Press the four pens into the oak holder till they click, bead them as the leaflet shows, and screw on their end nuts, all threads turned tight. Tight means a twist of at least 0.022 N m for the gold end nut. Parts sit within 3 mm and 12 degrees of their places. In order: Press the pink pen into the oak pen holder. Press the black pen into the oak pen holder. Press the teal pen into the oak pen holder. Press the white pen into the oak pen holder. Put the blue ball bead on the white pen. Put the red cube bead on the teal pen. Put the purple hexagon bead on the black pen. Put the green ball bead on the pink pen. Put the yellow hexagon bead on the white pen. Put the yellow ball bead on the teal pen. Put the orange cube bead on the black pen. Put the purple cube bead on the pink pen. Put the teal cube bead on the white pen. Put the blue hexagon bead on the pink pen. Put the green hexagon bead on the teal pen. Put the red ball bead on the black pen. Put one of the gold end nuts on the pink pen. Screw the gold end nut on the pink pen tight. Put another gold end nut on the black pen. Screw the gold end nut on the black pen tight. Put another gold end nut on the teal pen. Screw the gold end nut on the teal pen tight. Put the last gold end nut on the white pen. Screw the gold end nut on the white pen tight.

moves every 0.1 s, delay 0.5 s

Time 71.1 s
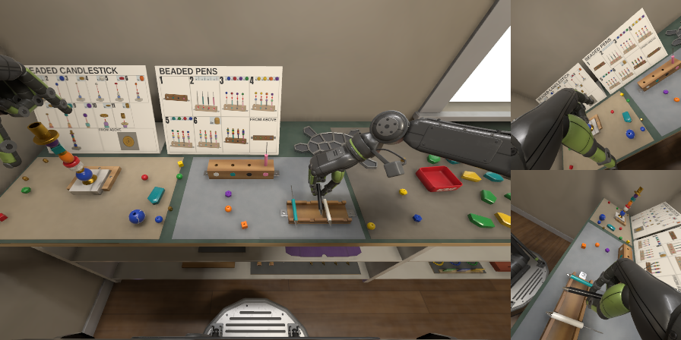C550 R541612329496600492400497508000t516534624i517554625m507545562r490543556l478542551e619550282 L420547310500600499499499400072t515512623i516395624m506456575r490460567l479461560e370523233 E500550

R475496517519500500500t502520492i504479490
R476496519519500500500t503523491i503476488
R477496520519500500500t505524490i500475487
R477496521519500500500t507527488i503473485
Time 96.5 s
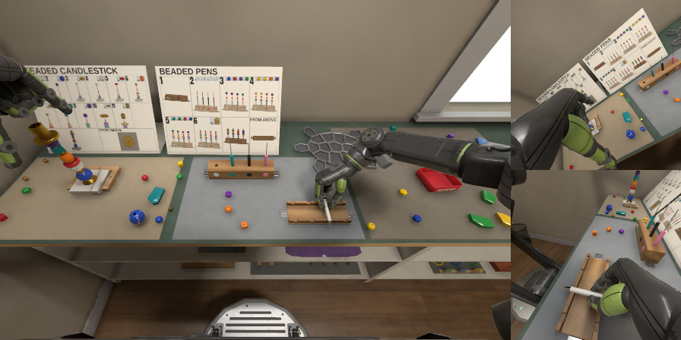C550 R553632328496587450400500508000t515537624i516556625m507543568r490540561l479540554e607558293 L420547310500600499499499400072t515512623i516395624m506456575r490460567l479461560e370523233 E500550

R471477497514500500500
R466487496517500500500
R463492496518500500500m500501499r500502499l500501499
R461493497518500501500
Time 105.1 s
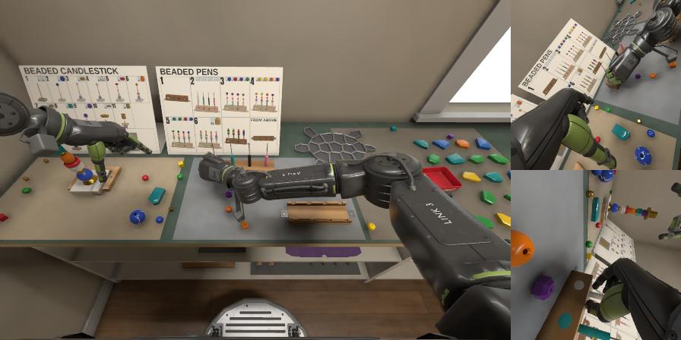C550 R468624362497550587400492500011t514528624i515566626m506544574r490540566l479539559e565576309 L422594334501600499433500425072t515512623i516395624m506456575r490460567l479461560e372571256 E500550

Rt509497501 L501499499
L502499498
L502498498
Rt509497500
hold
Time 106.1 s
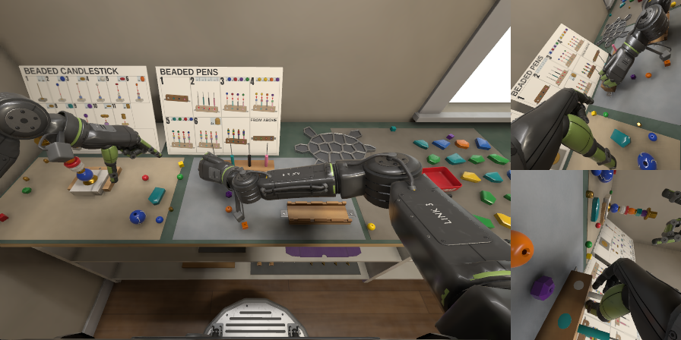C550 R468624362497550587400492500012t515528624i515566626m506544574r490540566l479539559e565576309 L425597335500600499429500430072t515512623i516395624m506456575r490460567l479461560e374574259 E500550

R544480477487504502500t493502500e541472497 L507539471500514500500t500487500i500513500
R550484482486504502500t493502500 L506538475501512500500t500488500i500512500
R552486484485504501500 L504532485501507500500t500488500i500512500
R552486484484504501500t498501500 L502525494t500489500i500511500
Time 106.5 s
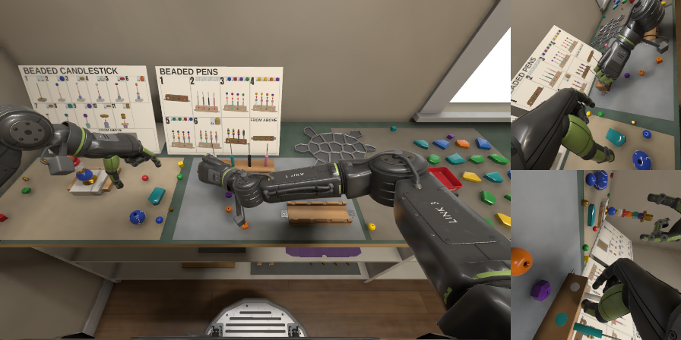C550 R469620356496551586400492501014t523526624i515566626m506544574r490540566l479539559e567575308 L426603331500600500425500434057t515502624i515405625m506456575r490460567l479461560e373574255 E500550

R552486485484504502500 L501517498t500491500i500505500
R553486485484504502500e542466473 L501510498t500502500r500499499
R553486484484504501500e540463469 L501504499t501494499i501510499m500500498r500499498l500500499e501501501
R553486484484504501500e536463465 Lt500498500i500502500m500500499r500500499l501500500
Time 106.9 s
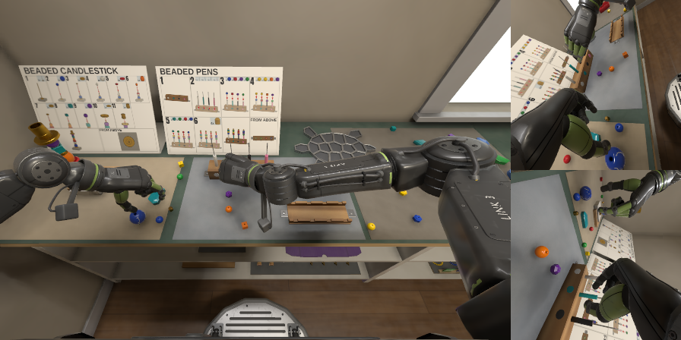C550 R489613346499567575401490508012t516527624i515566626m506544574r490540566l479539559e584564307 L429619320500600501414500450035t515488624i515420625m506456575r490460567l479461560e370572245 E500550

R552487484484504501500 Lt500492499i500507499r500500499l500500499
R552486485484505502500 Lt499500500i499497500m500500501r500500501l500500501
R552486486484505502500 L500499499
R552486486485505502500
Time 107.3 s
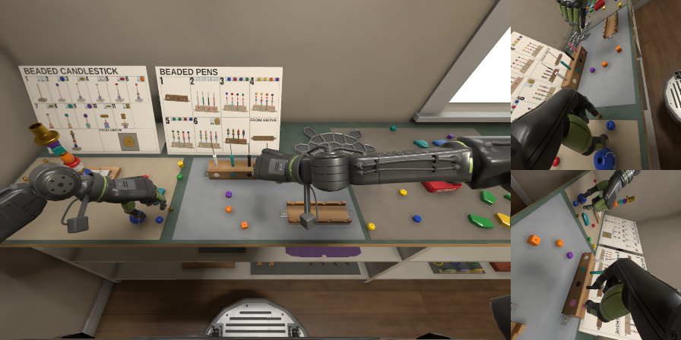C550 R511608339501582557402491516012t515528624i515566626m506544574r490540566l479539559e604552297 L429627319500600501413500450024t515481625i515427625m506457574r490460566l479461560e370574244 E500550

R552487486485504501500
R552487485484503501500
R551487485484504502500
R546488486486504502500
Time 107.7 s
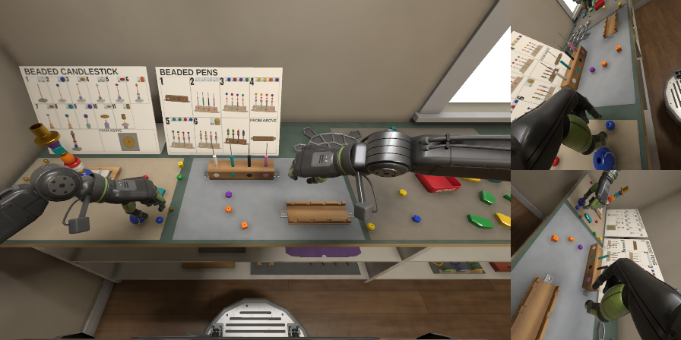C550 R534604332502593536403493524012t515528624i515566626m506544574r490540566l479539559e619538280 L428627319500600501413500450016t515476624i515432625m506457574r490460566l478461559e370574244 E500550

R535491490490502501500
R523493494493501500500
R511496498496501500500
hold
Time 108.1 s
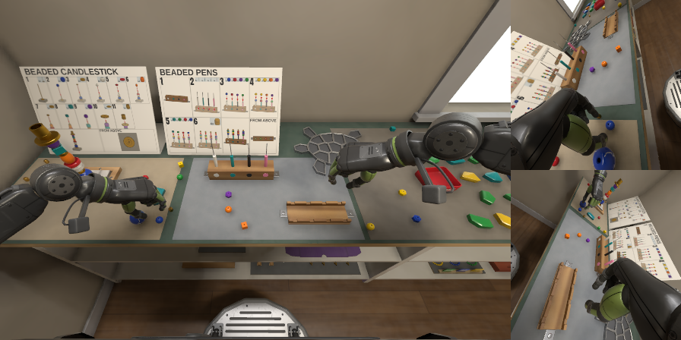C550 R556599324501599513405497531012t515528624i515566626m506544574r490540566l479539559e629539261 L428627319500600501413500450019t515477624i515430625m506457574r490460566l478461560e370574244 E500550

hold
hold
hold
hold
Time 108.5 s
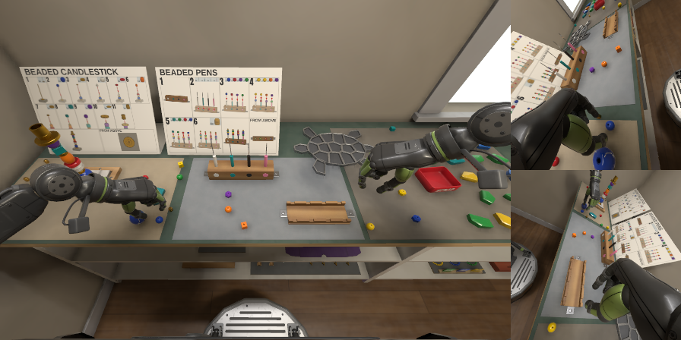C550 R569595320499600500406499534012t515528624i515566626m506544574r490540566l479539559e632543251 L428627319500600501413500450019t515477624i515430625m506457574r490460566l478461560e370574244 E500550

hold
L499499500
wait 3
L501500498
L502501497
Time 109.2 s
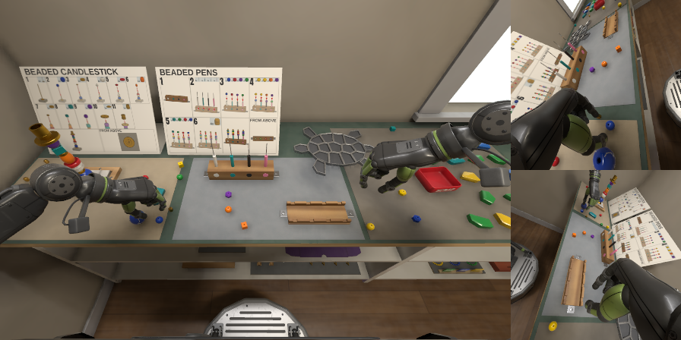C550 R570595320499600499406500535012t515528624i515566626m506544574r490540566l479539559e632543251 L428627319500600501413500450019t515477624i515430625m506457574r490460566l478461560e370574244 E500550

L502502496
L502503495
L502503495
L502503497
L501504498
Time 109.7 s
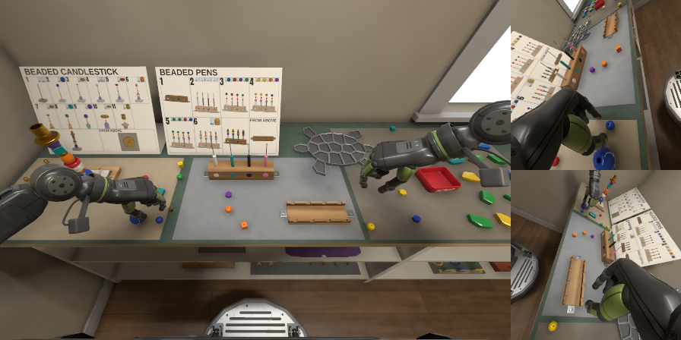C550 R570595320499600499406500535012t515528624i515566626m506544574r490540566l479539559e632543251 L428627319500600501413500450019t515477624i515430625m506457574r490460566l478461560e370574244 E500550

R500500500 L500505499
L500505500
L500505500
L500505500
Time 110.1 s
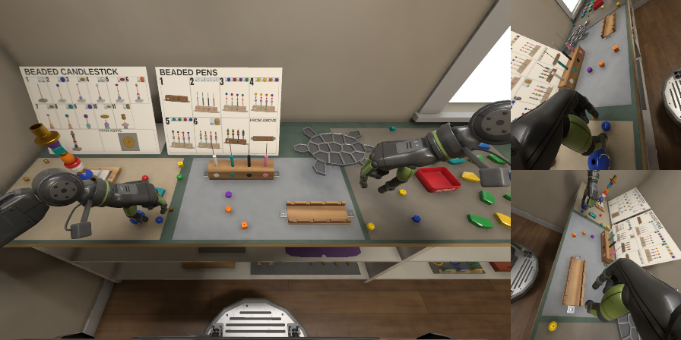C550 R570595320499600499406500535012t515528624i515566626m506544574r490540566l479539559e632543251 L429629317500600501413500450019t515477624i515430625m506457574r490460566l478461560e370574243 E500550

L500505499
L500505499
L500505499
L500505500
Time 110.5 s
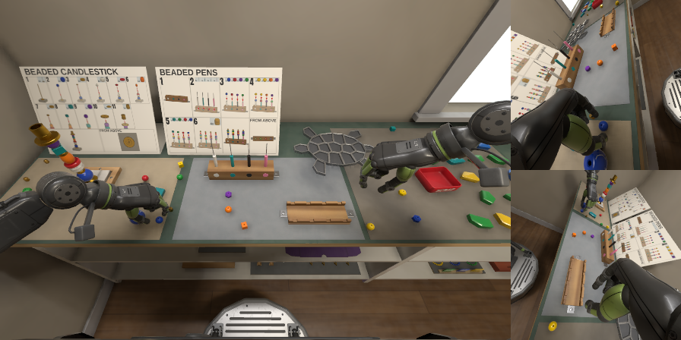C550 R570596320499600499406500535012t515528624i515566626m506544574r490540566l479539559e632543251 L429631317500600501413500450019t515477624i515430625m506457574r490460566l478461560e370575243 E500550

L500504500
L500504500
L500505499
L500505499
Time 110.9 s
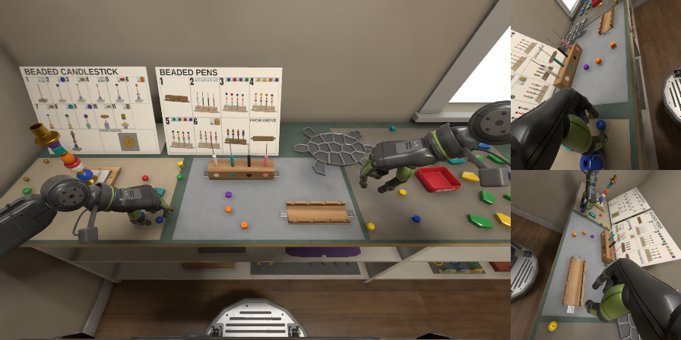C550 R570596320499600499406500535012t515528624i515566626m506544574r490540566l479539559e632543251 L429634317500600501413500450019t515477624i515430625m506457574r490460566l478461560e371576243 E500550

L500499499
hold
hold
hold
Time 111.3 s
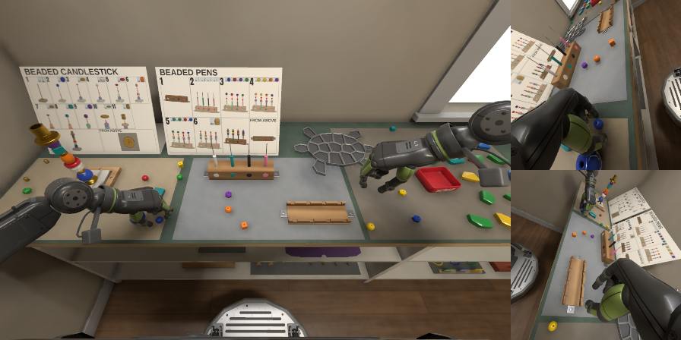C550 R570596320499600499406500535012t515528624i515566626m506544574r490540566l479539559e632543251 L429636317500600501413500450019t515477624i515430625m506457574r490460566l478461560e371578243 E500550

hold
hold
Lt500496500i500503500
L499499500i500504500
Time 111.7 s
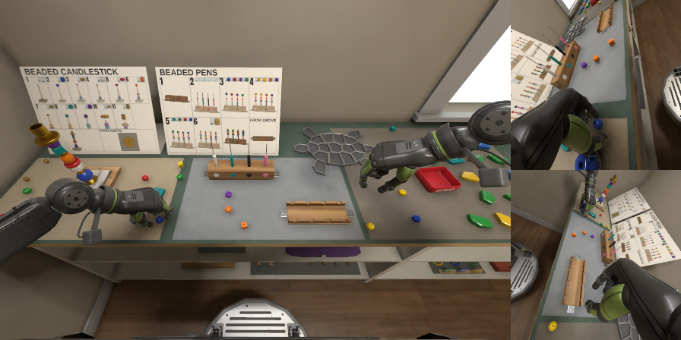C550 R570596320499600499406500535012t515528624i515566626m506544574r490540566l479539559e632543251 L429636317499600501413500450019t515478624i515430625m506457574r490460566l478461560e371578243 E500550

Lt500496500
Lt500496500i500504500
Li500504500
Lt500497500i500504500
Lt500497500i500504500
Lt500496500i500504500
Lt500499500i500502500
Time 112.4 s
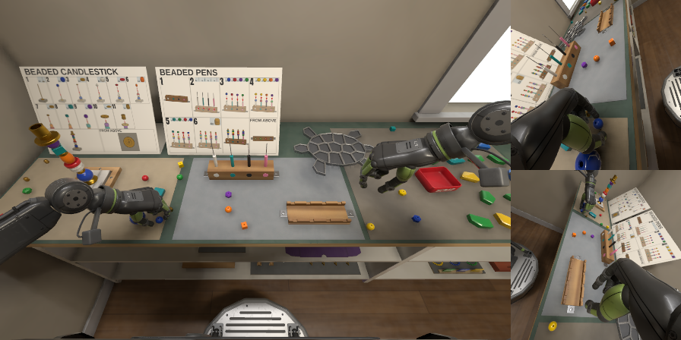C550 R570596320499600499406500535012t515528624i515566626m506544574r490540566l479539559e632543251 L429636317500600501413500450014t515474624i515433625m506457574r490460566l478461560e371578243 E500550

Lt500497499i500503499r500500499l501500499
L500500499t501494498i501506498m500500497r500500497l501500497
hold
Lt501493498i501507498m500500497r500500497l501500497
Lm500500497r500500497l501500497
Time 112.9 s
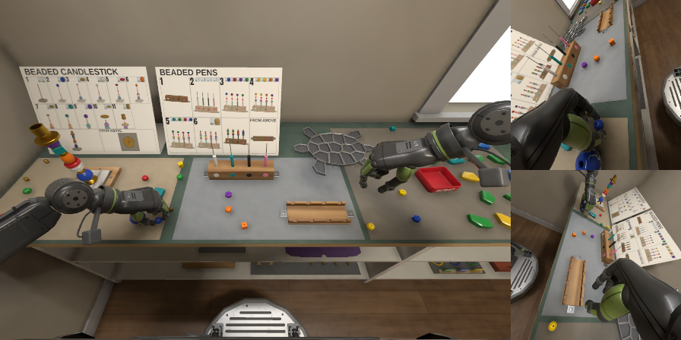C550 R570596320499600499406500535012t515528624i515566626m506544574r490540566l479539559e632543251 L429636317500600501413500450008t515471624i515437626m506457574r490460566l478461560e371578243 E500550

Lm500500497
L500498499m500500497r500500497l500500498
L500490499
L500478500m500500497r500499497l500499498
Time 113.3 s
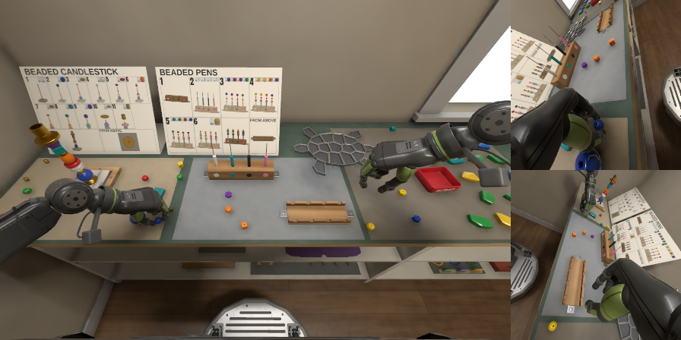C550 R570596320499600499406500535012t515528624i515566626m506544574r490540566l479539559e632543251 L429636317500600501413500450007t515470624i515438625m506456571r490460563l479461557e371578243 E500550

L504466504
L509458510
L517461520499498500500m500499498r500499499l500499499
L524470528499496500500
L528475533500496500500
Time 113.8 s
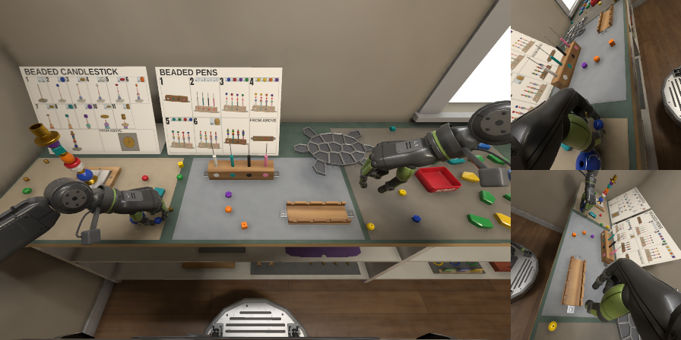C550 R570596320499600499406500535012t515528624i515566626m506544574r490540566l479539559e632543251 L429635317500600501413500450007t515470624i515438625m506456568r490460560l479461554e371577243 E500550

L529476534500496500500
L529476534500496500500
L528476533500497500500
L528476532501497500500
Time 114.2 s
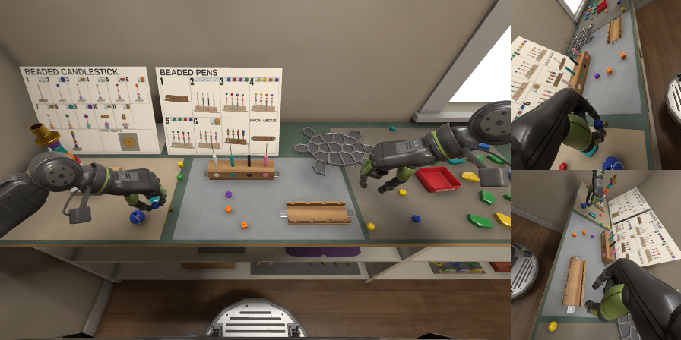C550 R570596320499600499406500535012t515528624i515566626m506544574r490540566l479539559e632543251 L433619322500600501414500449007t515470624i515438625m506456566r490459558l479460553e372577249 E500550

L528477533501496499500
L528477533500496499500
L528477533500496500500
L525483529501497500500
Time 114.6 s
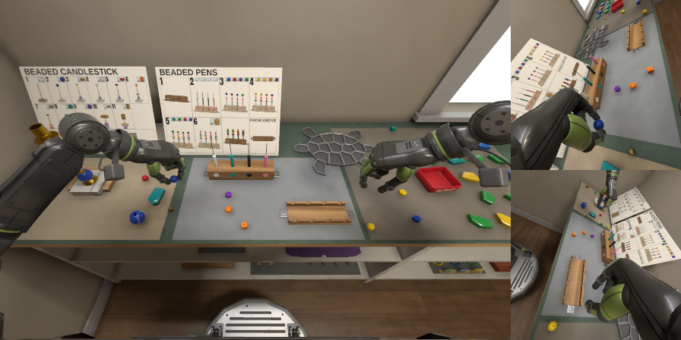C550 R569596320499600499406500535012t515528624i515566626m506544574r490540566l479539559e632543251 L446609337499600500417499444008t515470624i515438625m506455564r490459558l478459552e383585270 E500550

L521491523501497500500
L511500513
L502505504
L498505499
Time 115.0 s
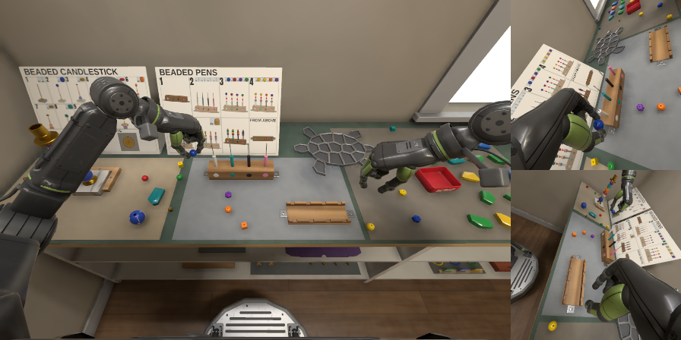C550 R569596320499600499406500535012t515528624i515566626m506544574r490540566l479539559e632543251 L459599352500600499420500440008t515470624i515438625m506455564r490459558l478459552e397584288 E500550

hold
hold
hold
L500501499
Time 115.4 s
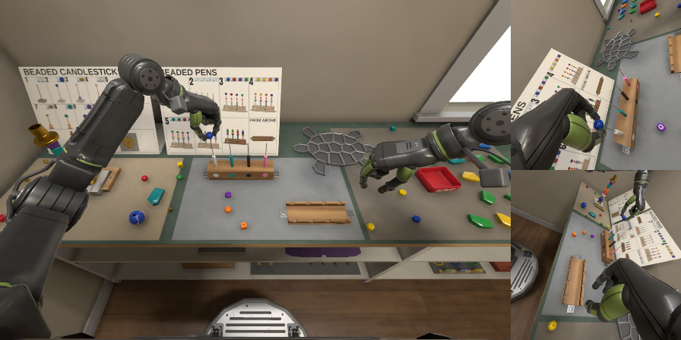C550 R569596320499600499406499535012t515528624i515566626m506544574r490540566l479539559e632543250 L468595363499600499423499436008t515470624i515438625m506455564r490459558l478459552e407580297 E500550

L499503499
L499505499
L498505499
L499504499
L499503499
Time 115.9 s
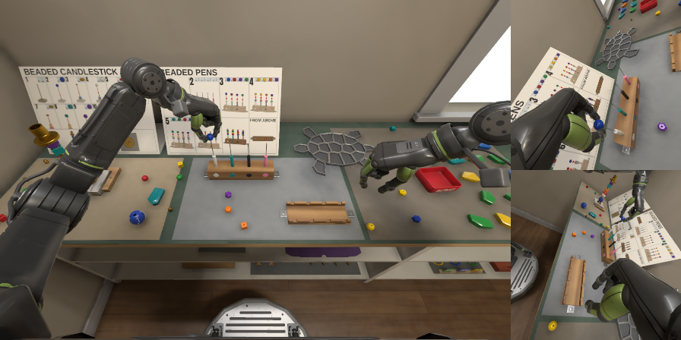C550 R569596320499600499406499535012t515528624i515566626m506544574r490540566l479539559e632543251 L468596363500600500423499436008t515470624i515438625m506455564r490459558l478459552e407581297 E500550

hold
hold
hold
hold
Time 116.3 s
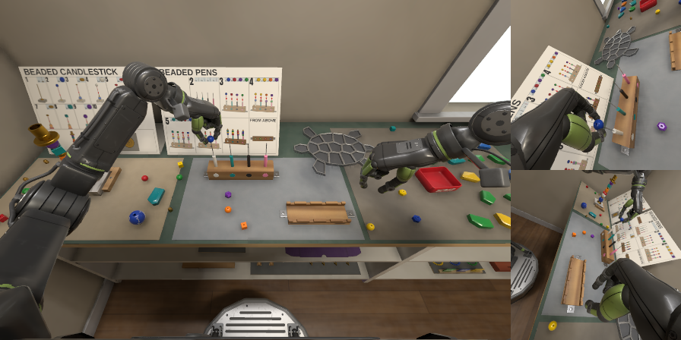C550 R569596320499600499406499535012t515528624i515566626m506544574r490540566l479539559e632543251 L468599363500600499423499436008t515470624i515438625m506455564r490459558l478459552e406582296 E500550

hold
L498499498
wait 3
L499500499
L500503499
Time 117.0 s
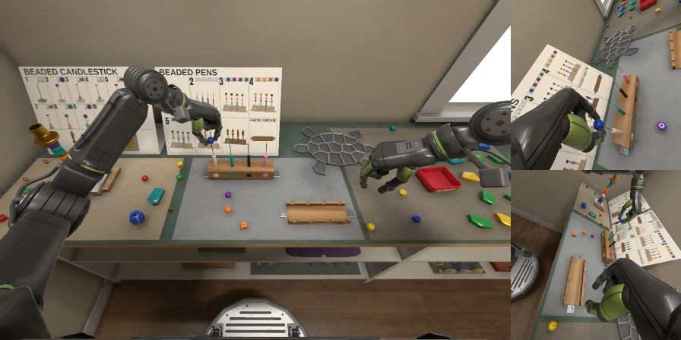C550 R569596320499600499406499535012t515528624i515566626m506544574r490540566l479539559e632543251 L467600363500600500423499436008t515470624i515438625m506455564r490459558l478459552e406582296 E500550

L500508499
L499512499
L499516499
L499518499
L499518499
L499517500
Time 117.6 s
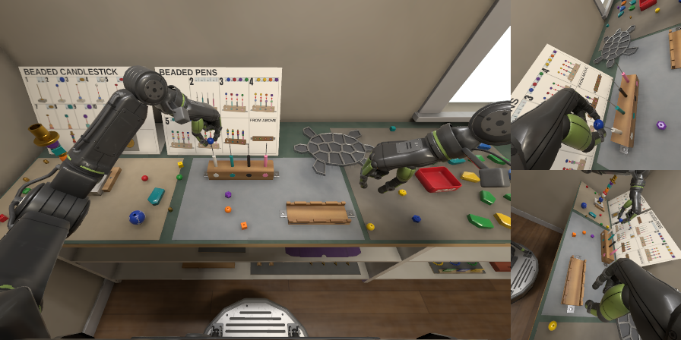C550 R569596320499600499406499535012t515528624i515566626m506544574r490540566l479539559e632543251 L467600363500600500423499436008t515470624i515438625m506455564r490459558l478459552e406583296 E500550

L499512499
L500506499
L499502499
hold
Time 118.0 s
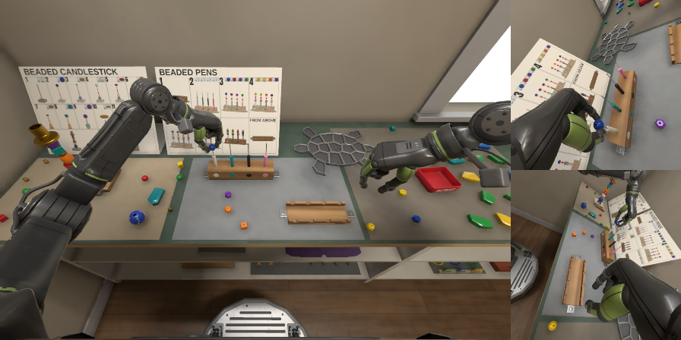C550 R569596320499600499406499535012t515528624i515566626m506544574r490540566l479539559e632543251 L467608363500600499423499436008t515470624i515438625m506455564r490459558l478459552e406586294 E500550

hold
hold
L499499499500498500500t500497499i501504499
L499499499500497500500t500499500i500501500
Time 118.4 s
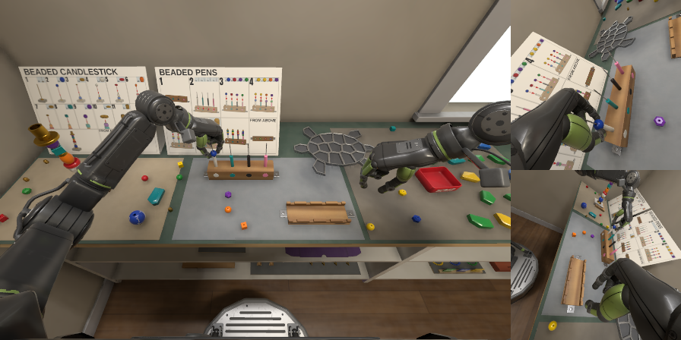C550 R569596320499600499406499535012t515528624i515566626m506544574r490540566l479539559e632543251 L467613363500600499423499436008t515470624i515438625m506455564r490459558l478459552e406588292 E500550

Lt500502500i500498500
Lt500504500i499495500
Lt500504500
Li500496500m500500501r500500501l500500501
L499497499t500501500i500498500m500500502r500501504l500501504
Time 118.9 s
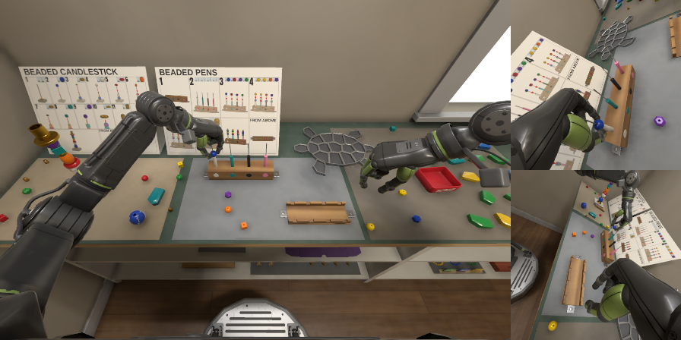C550 R569596320499600499406499535012t515528624i515566626m506544574r490540566l479539559e632543251 L467614363500600499424499435008t515470624i516438625m506455564r490459558l478459552e406589292 E500550

L500487499500501500500m500503505l500501503
L498475499500503500500i500499500m500502505
L491463496501502500500m500500503r500500502l500500502
L481458493m500500502r500500502
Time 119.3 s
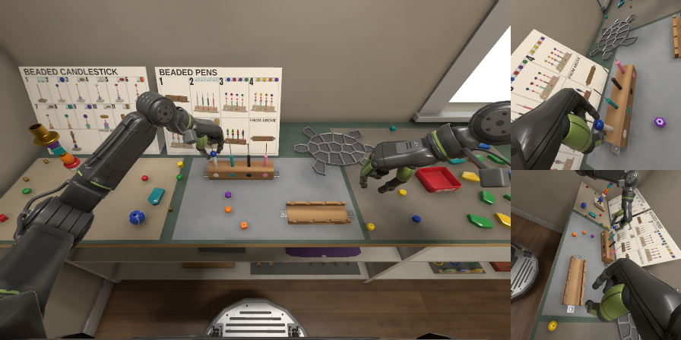C550 R569596320499600499406499535012t515528624i515566626m506544574r490540566l479539559e632543251 L467614363500600499425499434014t515474624i515434625m506455564r490459558l478459552e406589292 E500550

L467468488502498501500m500500502
L454483484502497503500m500501503r500500502l500500502
L448492482502497503500m500500502r500500502
L448495482502497503500m500500502
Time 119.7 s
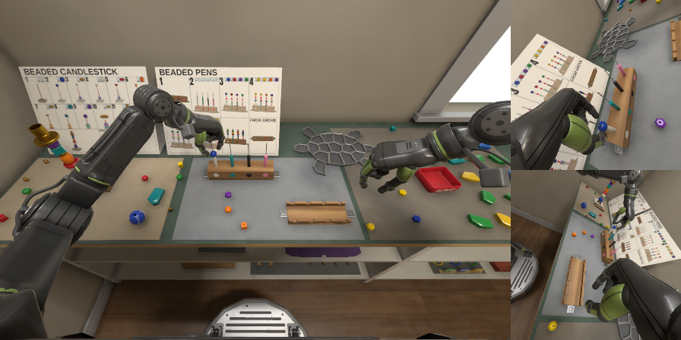C550 R569596320499600499406500535012t515528624i515566626m506544574r490540566l479539559e632543251 L467608363500600499423499436015t515475624i515432625m507458569r490460562l478460555e406586293 E500550

L449498482503497503500m500499502r500500502l501501501
L449501483503497503500l501501501
L449504483502497503500
L449506483502497503500
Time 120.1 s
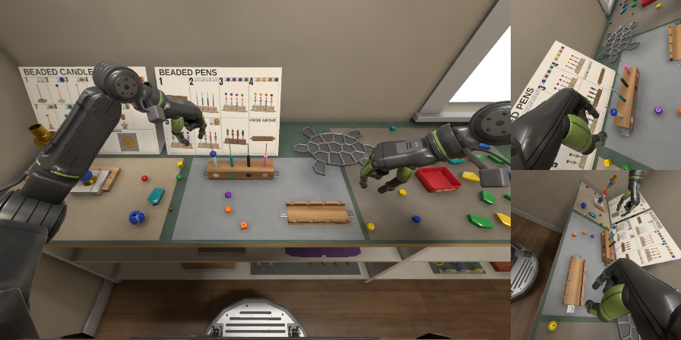C550 R569596320499600499406499535012t515528624i515566626m506544574r490540566l479539559e632543251 L454595358497600502425499434015t515475624i515432625m507458571r490460564l478460557e396581290 E500550

L450509483502496503500
L450511483503496503500
L450513483503497503500
L451513483502497503500
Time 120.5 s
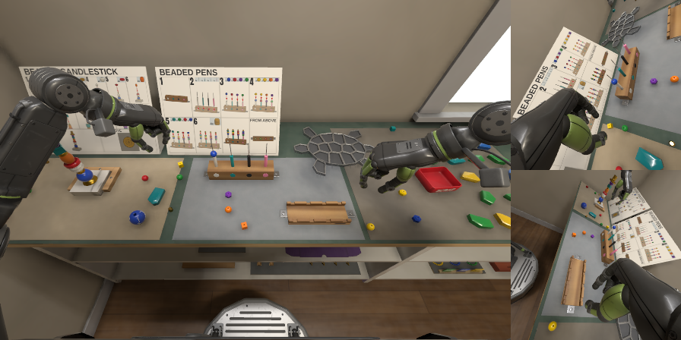C550 R570596320499600499406499535012t515528624i515566626m506544574r490540566l479539559e632543251 L431594351492599507428499431015t515475624i515432625m507457574r490460566l479461559e383578275 E500550

L452513483502497503500e485452463
L454512484503498503500
L454512484503498503500e497428480
L452511485503497503500e503447489
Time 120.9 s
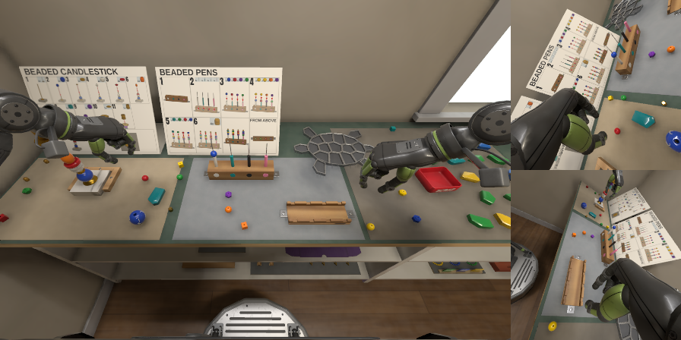C550 R570596320499600499406500535012t515528624i515566626m506544574r490540566l479539559e632543251 L408598344488599510432499427015t515475624i515432625m507457574r490460566l479461559e372572257 E500550

L449511484503496503500
L450514483502496503500
L450511484503496503500
L451513483503497503500
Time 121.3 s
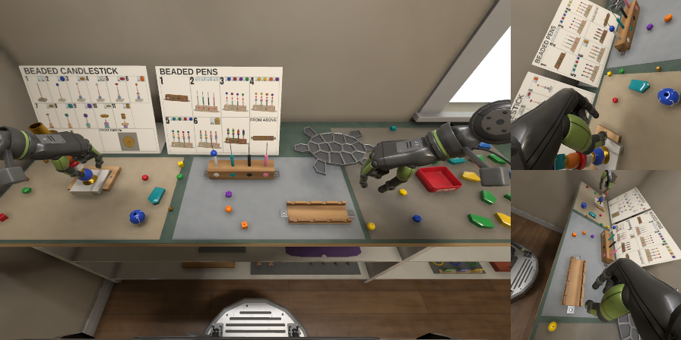C550 R570595320499600499406500535012t515528624i515566626m506544574r490540566l479539559e632543251 L387604337483598513435499424015t515475624i515432625m507457574r490460566l479461559e366550241 E500550

L452513484503498504500
L452513484503497504500
L452513484503497503500
L452512484502497503500
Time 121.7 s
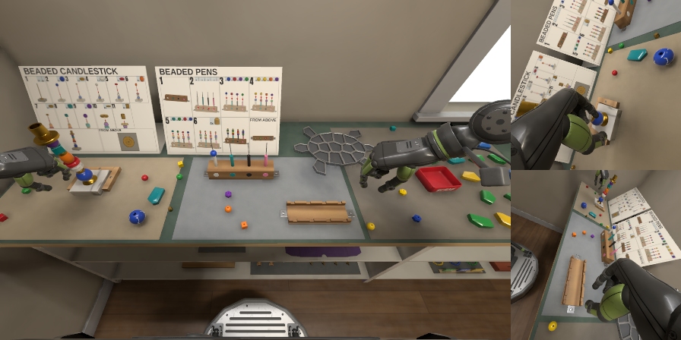C550 R570595320499600499406500535012t515528624i515566626m506544574r490540566l479539559e632543251 L364610331477596516439499421015t515475624i515432625m507457574r490460566l479461559e367535236 E500550

L453514485502497504500
L456517488503497504500
L468519495
L481520500
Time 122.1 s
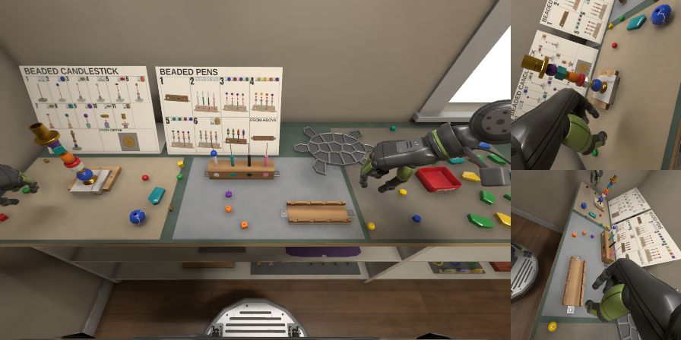C550 R570595320499600499406500535012t515528624i515566626m506544574r490540566l479539559e632543251 L342616324472594519443500418015t515475624i515432625m507457574r490460566l479461559e366539234 E500550

L491516502
L497510502
L500503501
L501500500
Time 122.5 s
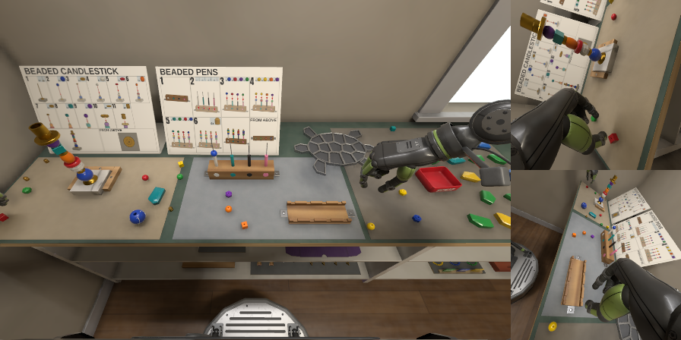C550 R570595320499600499406500535012t515528624i515566626m506544574r490540566l479539559e632543251 L320622317467592522447501415015t515475624i515432625m507457574r490460566l479461559e366547237 E500550

hold
hold
hold
hold
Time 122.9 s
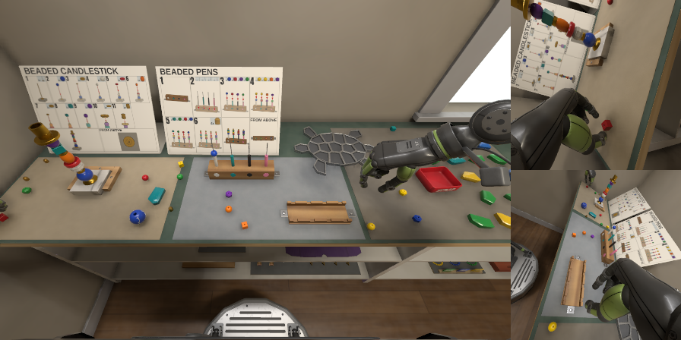C550 R570595320499600499406500535012t515528624i515566626m506544574r490540566l479539559e633543251 L315630318466592522447500415015t515475624i515432625m507457574r490460566l479461559e367556243 E500550

L501498500
L502497500
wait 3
L500503501
L500507502
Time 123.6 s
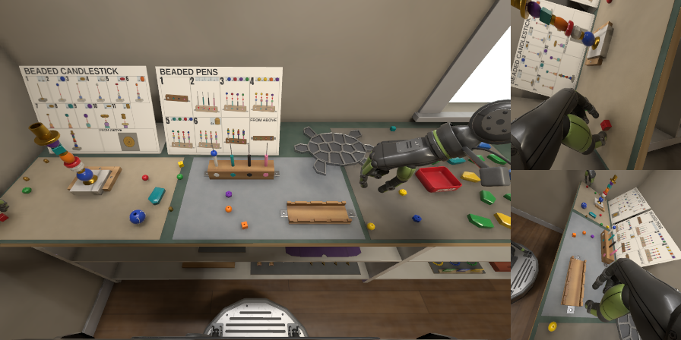C550 R570595320499600499406500535012t515528624i515566626m506544574r490540566l479539559e632543251 L315630318466591521447500415015t515475624i515432625m507457574r490460566l479461559e367556243 E500550

L499510503
L497512503
L497509502
L498505501
